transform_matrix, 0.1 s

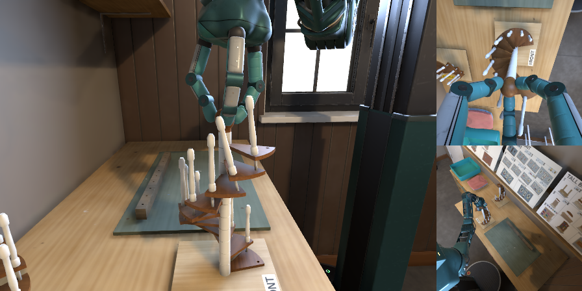R 452 435 280, 10 10 -99, -89 46 -4, 21, tips 0 -19 152, 16 9 151, -16 10 152. Base. Camera 473 779 337, -3 -96 -28, -100 3 -1
matrix: -0.448 -0.889 0.099 0.452 -0.884 0.457 0.101 0.435 -0.135 -0.042 -0.990 0.280; gripper: 0.021; thumb: 0.000 -0.019 0.152; index: 0.016 0.009 0.151; middle: -0.016 0.010 0.152
base: 0.000 0.000 0.000

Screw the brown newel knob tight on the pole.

matrix: -0.692 -0.711 0.124 0.453 -0.709 0.702 0.067 0.435 -0.134 -0.042 -0.990 0.281; gripper: 0.006; thumb: 0.000 -0.009 0.147; index: 0.004 0.002 0.145; middle: -0.003 0.002 0.145
